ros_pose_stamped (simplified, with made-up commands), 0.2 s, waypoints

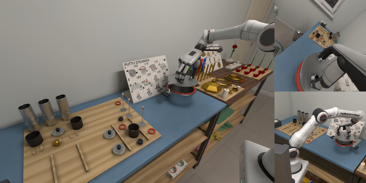R 548 -368 192, 4 -2 -100, 43 90 0, 106, tips 22 3 177, 35 127 178, 7 132 178, -14 61 80, -31 60 73. Base. Camera 383 532 571, 46 -73 -50, -84 -54 2
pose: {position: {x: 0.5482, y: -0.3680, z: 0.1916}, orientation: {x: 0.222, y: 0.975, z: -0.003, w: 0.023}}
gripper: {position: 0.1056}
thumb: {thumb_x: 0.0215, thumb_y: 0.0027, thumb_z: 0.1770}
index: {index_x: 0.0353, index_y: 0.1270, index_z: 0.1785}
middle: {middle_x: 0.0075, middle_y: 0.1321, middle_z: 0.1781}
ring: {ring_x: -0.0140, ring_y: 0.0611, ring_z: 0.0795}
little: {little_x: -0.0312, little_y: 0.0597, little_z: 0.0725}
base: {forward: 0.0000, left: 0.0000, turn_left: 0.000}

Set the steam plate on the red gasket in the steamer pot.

pose: {position: {x: 0.5473, y: -0.3717, z: 0.1704}, orientation: {x: 0.222, y: 0.975, z: -0.009, w: 0.024}}
gripper: {position: 0.0904}
thumb: {thumb_x: 0.0229, thumb_y: 0.0414, thumb_z: 0.1749}
index: {index_x: 0.0284, index_y: 0.1100, index_z: 0.1784}
middle: {middle_x: 0.0121, middle_y: 0.1089, middle_z: 0.1752}
ring: {ring_x: -0.0142, ring_y: 0.0615, ring_z: 0.0792}
little: {little_x: -0.0307, little_y: 0.0597, little_z: 0.0725}
